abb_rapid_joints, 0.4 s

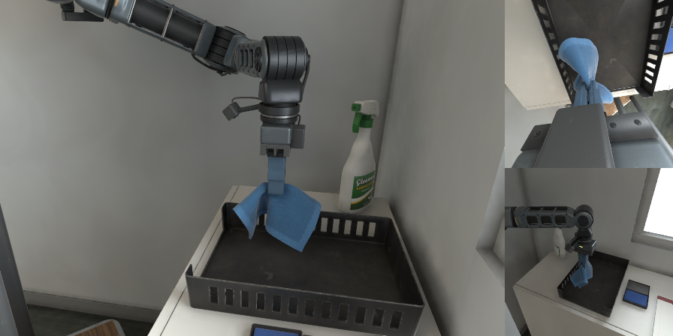R joints 14 67 91 100 113 93 112, 551 -469 146, 0 -1 -100, -71 -71 0, 7. Torso joints 442. Camera 166 -933 410, 54 76 -36, 82 -57 2
MoveAbsJ [13.5,67.2,90.7,100.4,113.1,93.1,111.7], vmax, fine, tool0;
g_MoveTo 6.9;
Set_torso [441.6];

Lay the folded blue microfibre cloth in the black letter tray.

MoveAbsJ [18.4,63.6,93.5,94.1,117.1,88.2,111.4], vmax, fine, tool0;
g_MoveTo 6.2;
